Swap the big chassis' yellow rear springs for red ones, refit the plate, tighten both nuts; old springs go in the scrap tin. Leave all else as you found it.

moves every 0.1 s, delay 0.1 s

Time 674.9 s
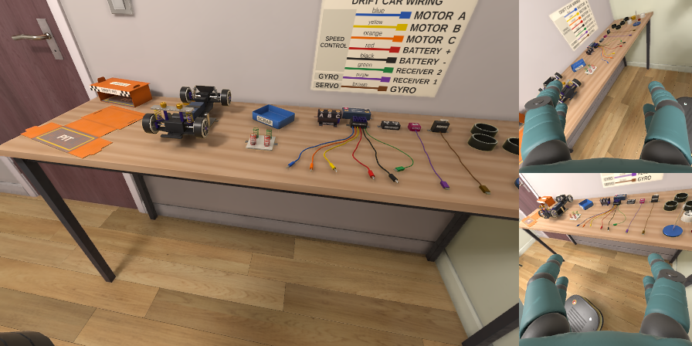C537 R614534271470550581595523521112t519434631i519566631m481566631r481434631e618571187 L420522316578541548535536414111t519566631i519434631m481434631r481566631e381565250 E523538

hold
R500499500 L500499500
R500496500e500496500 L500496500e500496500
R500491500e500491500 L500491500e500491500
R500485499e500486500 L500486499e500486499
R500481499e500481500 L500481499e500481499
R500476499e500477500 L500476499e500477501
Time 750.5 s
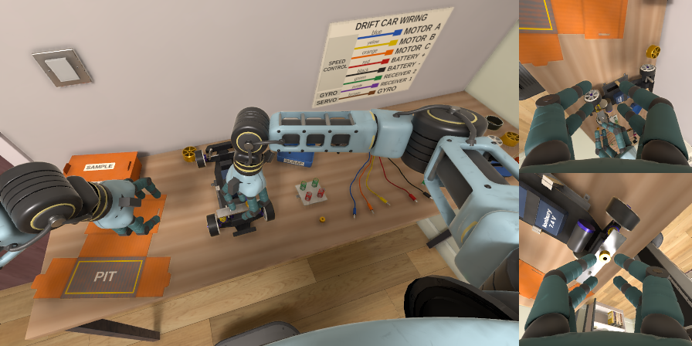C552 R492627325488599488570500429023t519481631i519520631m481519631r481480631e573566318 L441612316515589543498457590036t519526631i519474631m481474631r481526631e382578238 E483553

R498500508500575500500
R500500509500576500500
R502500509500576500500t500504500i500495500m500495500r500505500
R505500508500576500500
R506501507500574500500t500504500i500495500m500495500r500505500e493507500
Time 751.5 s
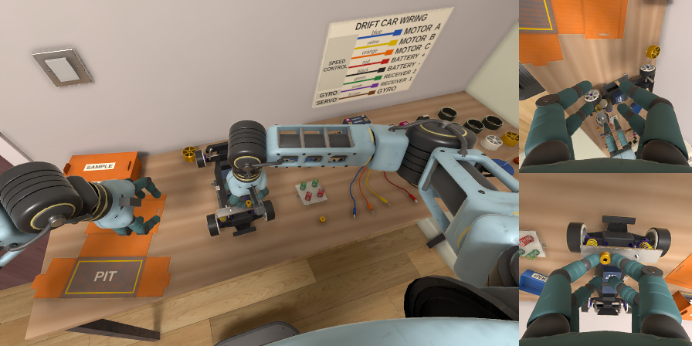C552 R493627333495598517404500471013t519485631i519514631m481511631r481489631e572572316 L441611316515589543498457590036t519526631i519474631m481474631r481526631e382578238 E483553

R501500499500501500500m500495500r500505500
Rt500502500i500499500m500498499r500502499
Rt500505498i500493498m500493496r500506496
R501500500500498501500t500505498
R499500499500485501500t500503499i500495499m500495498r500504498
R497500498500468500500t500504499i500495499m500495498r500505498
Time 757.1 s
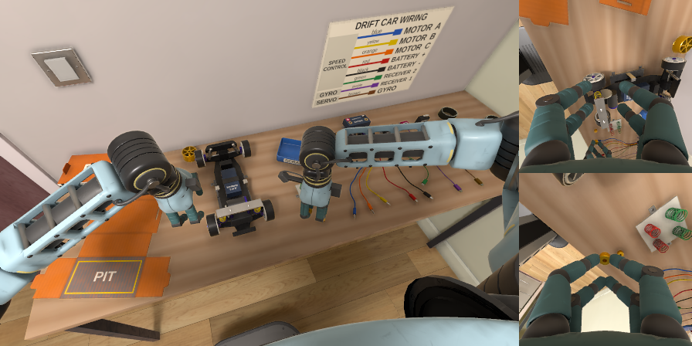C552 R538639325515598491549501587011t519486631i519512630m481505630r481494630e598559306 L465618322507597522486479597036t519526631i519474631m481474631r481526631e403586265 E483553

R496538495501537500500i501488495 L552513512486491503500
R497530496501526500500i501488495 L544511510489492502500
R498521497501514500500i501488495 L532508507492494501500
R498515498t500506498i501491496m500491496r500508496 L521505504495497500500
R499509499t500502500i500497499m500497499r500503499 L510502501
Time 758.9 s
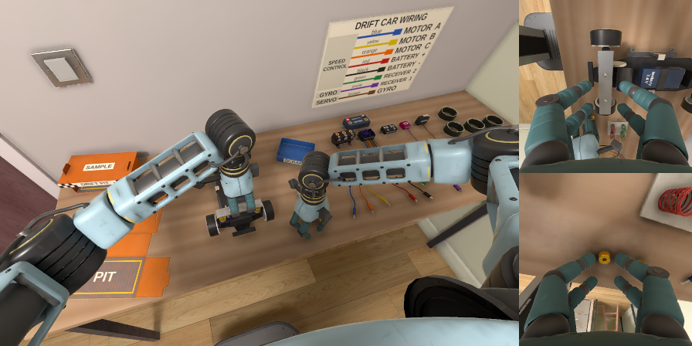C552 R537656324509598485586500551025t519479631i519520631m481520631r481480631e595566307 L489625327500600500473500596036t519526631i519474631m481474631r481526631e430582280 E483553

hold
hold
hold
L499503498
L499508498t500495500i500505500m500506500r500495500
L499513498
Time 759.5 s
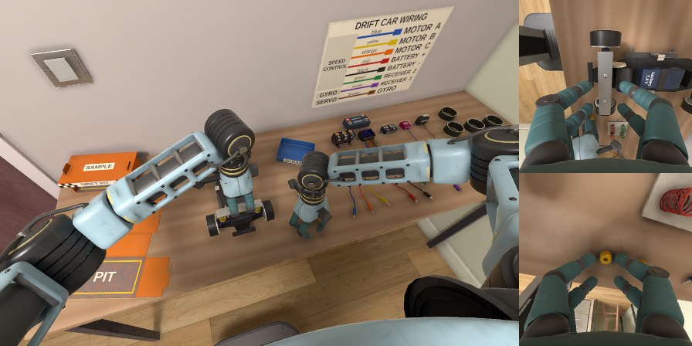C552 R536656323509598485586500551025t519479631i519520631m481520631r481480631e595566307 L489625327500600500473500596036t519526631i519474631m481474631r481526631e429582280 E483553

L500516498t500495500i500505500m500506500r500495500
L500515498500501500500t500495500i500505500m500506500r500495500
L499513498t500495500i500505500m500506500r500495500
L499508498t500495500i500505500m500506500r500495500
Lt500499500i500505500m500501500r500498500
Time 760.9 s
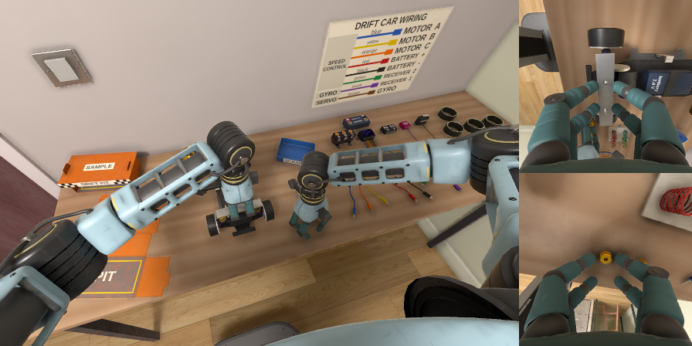C552 R536656324509598485586500551025t519479631i519520631m481520631r481480631e594567307 L489631327500600500474500597016t519516630i519484631m481485631r481517630e429584279 E483553

R499488499t500498500i500502500m500502501r500497501 L499483498t500490496i500515494m500516493r500484494
R499477498501499501500 L496481497501500500500t500495498i500508497m500510496r500491497
R500467498503497502500m500502500 L492482496502501500500t500496499i500506498m500508498r500493498
R499455498507494505500r500499500 L482484494505502499500
R499446497510491507500 L471485491508504498500
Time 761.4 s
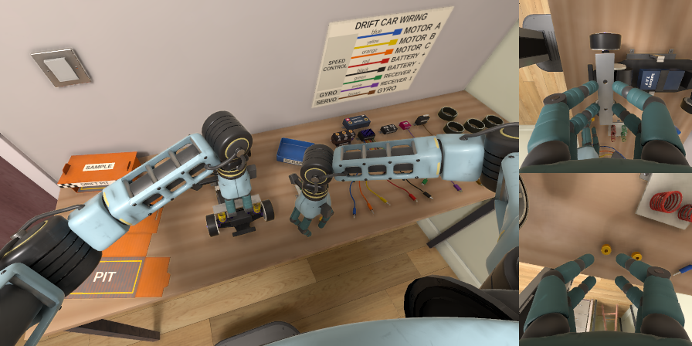C552 R536649323507599487585500553029t519477631i519522631m481522631r481478631e597564306 L487624326500600501474499597017t519517631i519483631m481484631r481517631e428583279 E483553

R494441498512488510500 L457485487511506498500i500508497m500510496r500491497
R487441498513487511500 L446485485514508497500t500494498i500510497m500511496r500490497
R474449501514486513500 L440485483516509497500t500493498i500511496m500512495r500488496
R462460505514485514500 L437485483516510497500
R450474508513485514500e488497513 L437484483516510498500
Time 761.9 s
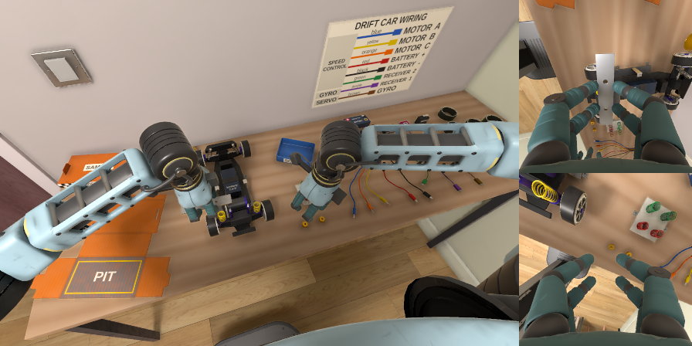C552 R531625324493600506574501567029t519477631i519522631m481523631r481478631e606556299 L468618322506598520484481597017t519517631i519483631m481484631r481517631e407583270 E483553

R444485510512486514500e480500520 L438485483516510498500e446489437
R440494511512487515500e475504523 L444486485515509498500e454486437
R440499511512487515500 L451488486513508498500
R447505509511487515500 L464491490509505499500
R457510507510488513500 L476494492506504499500
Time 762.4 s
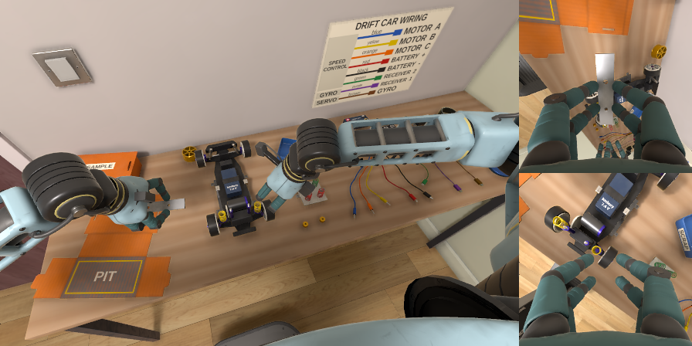C552 R507620330470593520559501581029t519477631i519522631m481523631r481478631e599556306 L444612317514591540495461592017t519516631i519483631m481485631r481517631e384578245 E483553

R472514504507491511500
R486514502505494508500 L496498498
R496510500503497505500 L500499499
hold
hold
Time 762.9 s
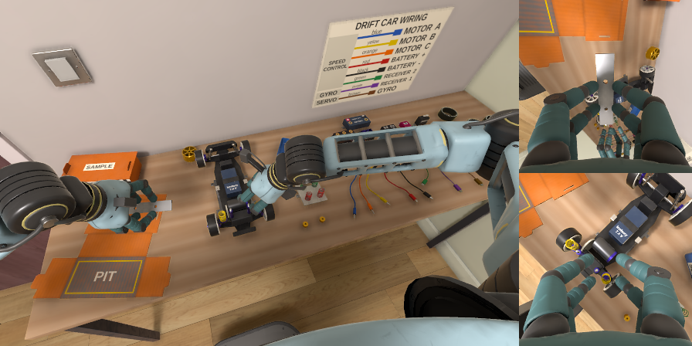C552 R497625332457587524550500587029t519477631i519522631m481523631r481478631e595561309 L440611316516589543497457590017t519516631i519483631m481485631r481517631e380574237 E483553

R500500499
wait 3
R501500499
L501500499
hold
R501500499
hold
hold
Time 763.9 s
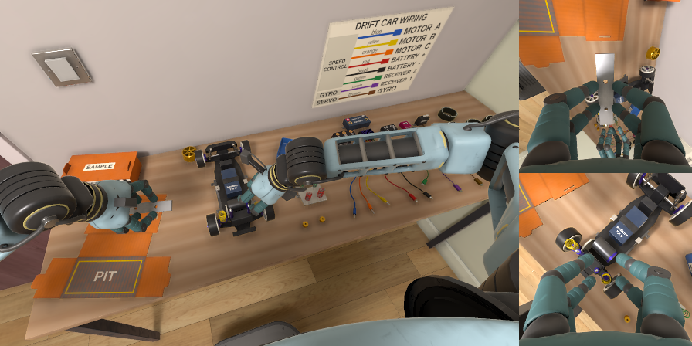C552 R497625332456587525549500587029t519477631i519522631m481523631r481478631e595561308 L440611316515589543497457590017t519516631i519483631m481485631r481517631e380574237 E483553

R501503499
R501507499t500505500i500494500m500495500r500505500
R501512499
R501514499t500505500i500494500r500505500
R501514499t500505500i500494500m500495500r500505500
R501512499t500505500i500494500m500495500r500505500
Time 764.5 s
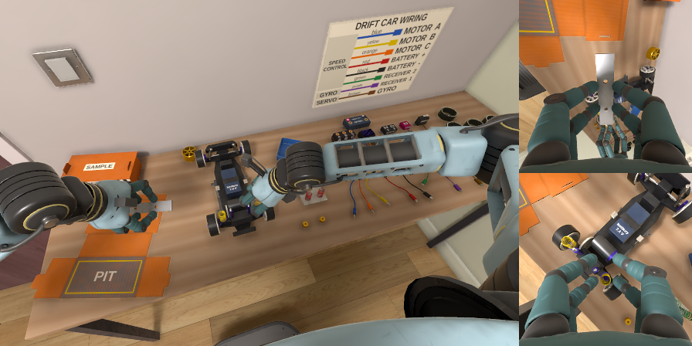C552 R497629332456587525549500587019t519482631i519517631m481518631r481482631e595563308 L440611316515589543497457590017t519516631i519483631m481485631r481517631e380574237 E483553

R500508499t500505500i500494500m500495500r500505500
R500504499t500505500i500494500m500501500r500501500
R500502499500499500500t500505500i500494500m500501500
Rt500505500i500494500
Rt500505500
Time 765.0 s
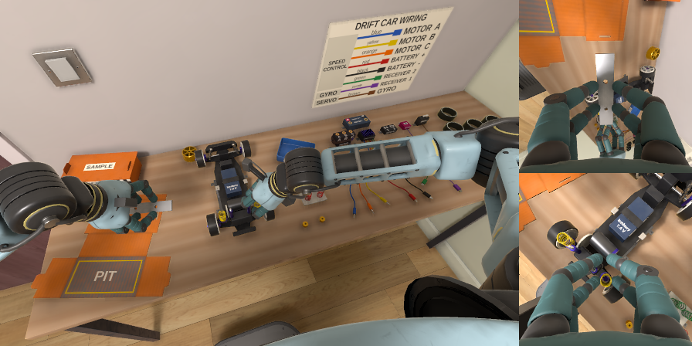C552 R497632332457587525549500587002t519490631i519508631m481517631r481485632e594564308 L440611316515589543497457590017t519516631i519483631m481485631r481517631e380574237 E483553

Rt500501499i500498499m500498499r500503499
Rt500503498i500493497m500493498r500508498
R501499499t500502498i500495497m500494498r500506498
R501494499
R501488500
R503482506500502500500i500496498
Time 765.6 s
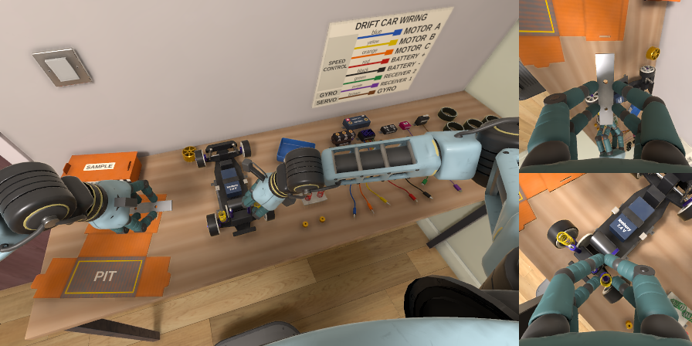C552 R498632332456587524549500587000t519492630i519505631m481516631r481486631e595564308 L440611316515589543497457590017t519516631i519483631m481485631r481517631e380574237 E483553

R508481513500505500500
R517486527500509500500
R525492540500513500500
R531497551500516500500
R534499556500518500500
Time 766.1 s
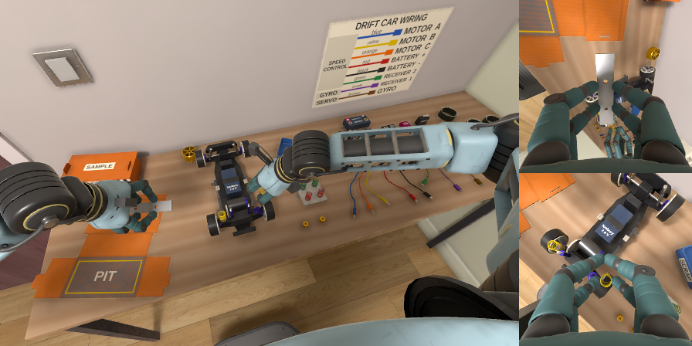C552 R502626340458587528556500583000t519492630i519505631m481516631r481486631e598561307 L440611316515589543497457590017t519516631i519483631m481485631r481517631e380574237 E483553

R536499559501519500500e504493498
R536498559501519500500
R536498559501519500500
R536498558501519500500
R536499558501519499500
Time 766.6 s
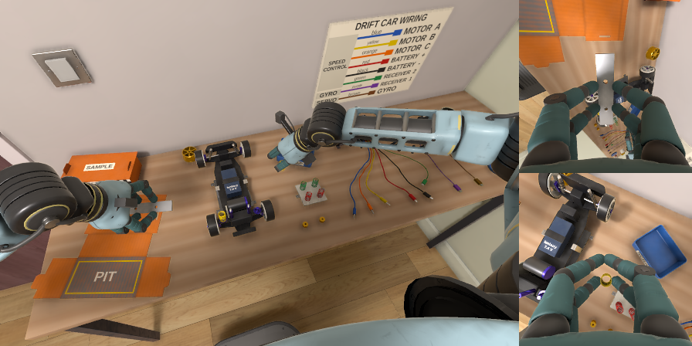C552 R518626364467587537576501565000t519492630i519505631m481516631r481486631e599559305 L440611316515589543497457590017t519516631i519483631m481485631r481517631e380574237 E483553

R535500558501520499500t500502499
R534508557501521499500i500497498
R532517553501523500500
R526530540501522500500 Lm500511496r500487495
R518537526501520500500
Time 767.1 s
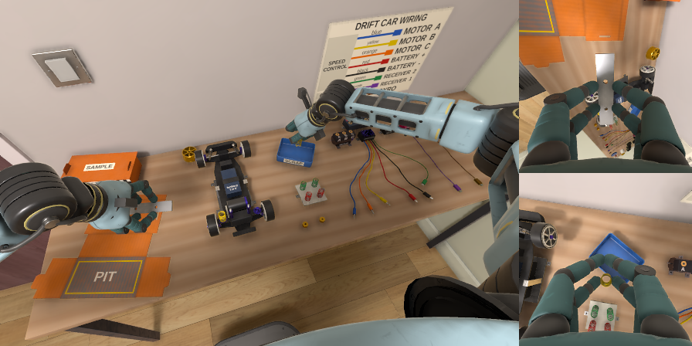C552 R533628389480587545592501540000t519492630i519505630m481516631r481486631e594560309 L440611316515589543497457590017t519516631i519483631m481485631r481517631e380574237 E483553

R510535512501514499500t500501500
R504526504501509499500
R501515500501505499500 Lt500496499i500507498m500507498r500492497
Rt500502499
hold
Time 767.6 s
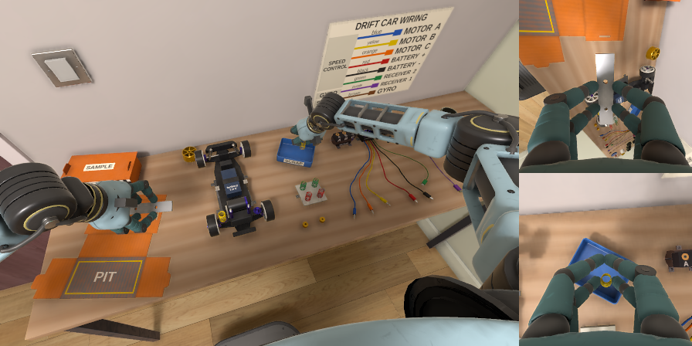C552 R539640396490587549598500521000t519492631i519505630m481516631r481486631e588566312 L440611316515589543497457590017t519517631i519483631m481484631r481517631e380574237 E483553

hold
Ri500496499
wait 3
R499499498
hold
hold
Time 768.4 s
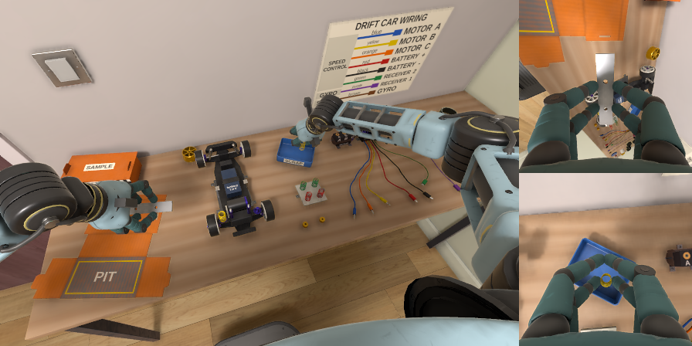C552 R538641396490587549598500520000t519492630i519505631m481516631r481486631e587566312 L440611316515589543497457590018t519517631i519483631m481484631r481517631e380574237 E483553

R500499499
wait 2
R501502498
R501506497
R501512497
R500516498
R500518498
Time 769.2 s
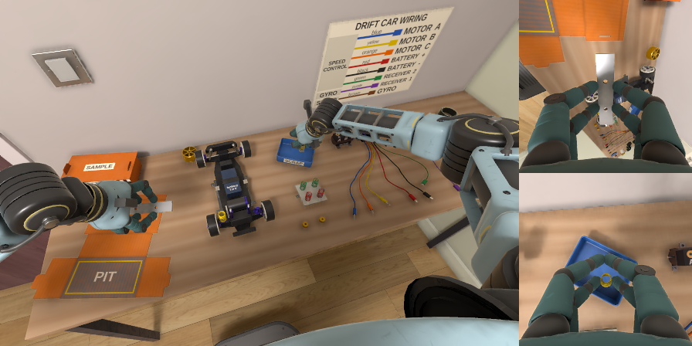C552 R538644396490587549598500520000t519492630i519505631m481516631r481486631e587567312 L440611316515589543497457590018t519517631i519483631m481484631r481517631e380574237 E483553

R500518499
R500516498
R501512499i500497498
R500507499t500498500i500502499m500498499r500502499
Rt500490501i500511501m500503500r500496500
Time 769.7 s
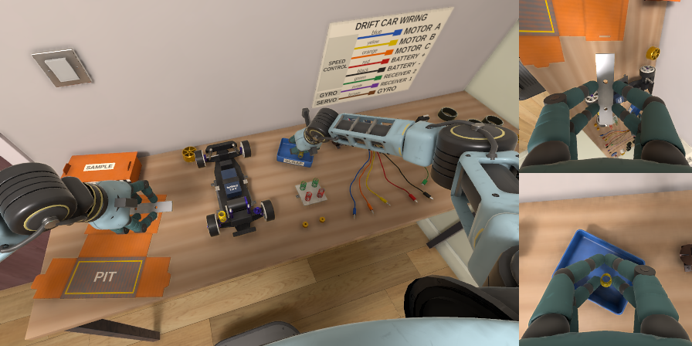C552 R538651396490587549598500520000t519492630i519505630m481516631r481486631e584570312 L440611316515589543497457590018t519517631i519483631m481484631r481517631e380574237 E483553

Rt500486501i500517501m500506500r500492500
Rm500506500r500492500
hold
Rr500498500
hold
